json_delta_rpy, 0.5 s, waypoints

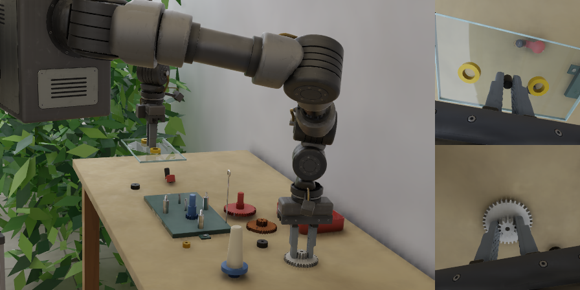R 515 -338 21, 0 -1 -100, -89 45 0, 25. L 499 313 109, 0 0 -100, -25 -97 0, 13. Base. Camera -437 -1348 627, 56 79 -26, 82 -56 5

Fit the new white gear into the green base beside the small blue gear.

{"right": {"position": {"x": -1.6, "y": 8.7, "z": 105.8}, "rotation": {"roll": 0.3, "pitch": 0.3, "yaw": 0.0}, "grip": 0.00}, "left": {"position": {"x": -0.1, "y": 0.2, "z": 0.6}, "rotation": {"roll": -0.1, "pitch": -0.1, "yaw": 0.0}, "grip": 0.00}, "base": {"forward": -0.1, "left": 0.0, "turn_left": 0.0}}
